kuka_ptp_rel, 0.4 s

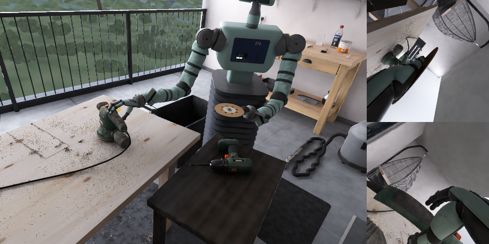R joints 15 17 35 90 -24 -28 46, 506 -623 900, 53 -55 -65, 45 -46 76, 62, tips 13 2 104, 18 76 105, 3 76 105. L joints 29 -3 -27 77 143 -45 76, 484 -124 1019, 14 -43 89, -31 84 45, 25, tips 46 -87 63, 23 -121 81, 3 -129 86. Torso joints 255. Camera 1412 -335 1434, -86 1 -51, -3 100 7

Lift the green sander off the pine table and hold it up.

R: PTP_REL {A1 4.61, A2 0.54, A3 3.26, A4 -10.18, A5 -7.49, A6 7.89, A7 0.92}
R: GRIP(61.4)
L: PTP_REL {A1 -0.03, A2 0.02, A3 -0.02, A4 0.07, A5 -0.02, A6 0.02, A7 0.01}
